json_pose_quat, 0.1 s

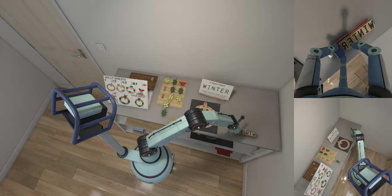R 309 -605 907, 14 -38 -91, -91 -41 3, 38, tips 0 -23 147, 29 17 147, -19 13 147. Base. Camera -192 -245 2266, 42 27 -87, 26 -95 -17
{"arm": {"position": [0.309, -0.605, 0.907], "rotation": [0.126, 0.822, -0.530, 0.166], "gripper": 0.038, "thumb": [0.000, -0.023, 0.147], "index": [0.029, 0.017, 0.147], "middle": [-0.019, 0.013, 0.147]}, "base": [0.000, 0.000, 0.000]}

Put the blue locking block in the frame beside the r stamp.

{"arm": {"position": [0.309, -0.604, 0.895], "rotation": [0.127, 0.822, -0.529, 0.167], "gripper": 0.023, "thumb": [0.000, -0.016, 0.146], "index": [0.029, 0.016, 0.147], "middle": [-0.012, 0.002, 0.143]}}
